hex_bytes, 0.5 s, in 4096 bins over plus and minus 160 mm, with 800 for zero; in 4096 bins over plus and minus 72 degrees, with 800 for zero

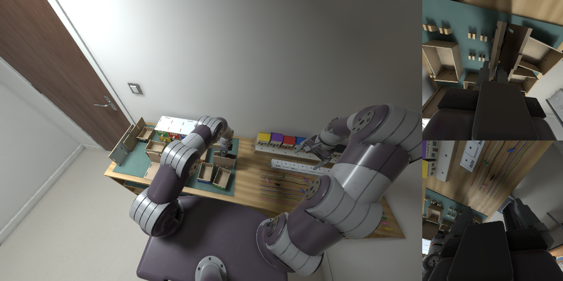R 459 600 330, -1 100 -1, 53 0 -85, 94. L 84 825 490, -1 100 0, -20 0 -98, 18. Base. Camera 965, 0 81 59, 100 0 0

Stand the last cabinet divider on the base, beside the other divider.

8008008008008008000007FA8078037FC7FE800FFB800800800
